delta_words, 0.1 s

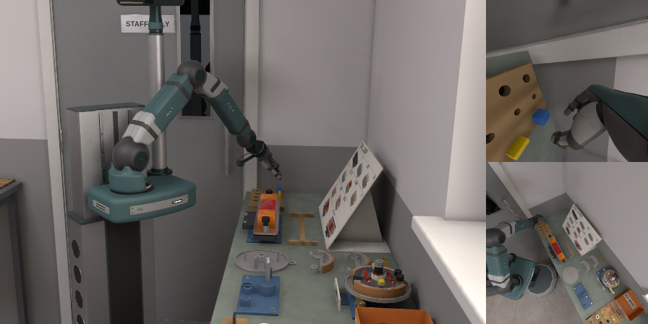R 147 553 2110, 64 77 -7, 10 0 99, 24, tips 15 20 125, 15 74 125, 6 43 74. Base. Camera 627, 0 23 97, 100 -1 0

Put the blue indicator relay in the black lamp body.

R left 1 down 15 away 5 tipaway 0 close 1t500500500i501500500m500500500 B500500500
